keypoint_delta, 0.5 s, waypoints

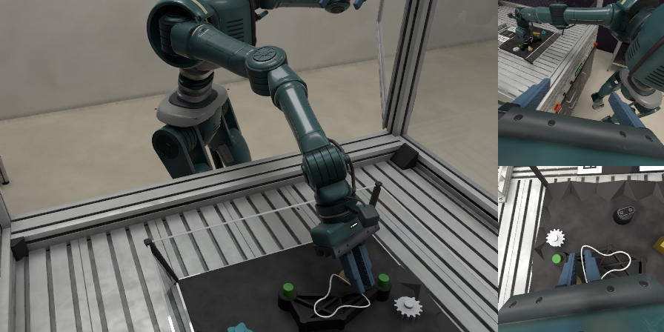R 195 588 524, 34 85 -40, -78 1 -63, 16. L 248 313 1258, -56 58 -59, -62 18 76, 110. Camera 652, 0 56 83, 100 0 0

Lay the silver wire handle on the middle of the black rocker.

R481416526539500534457500467 L500500500
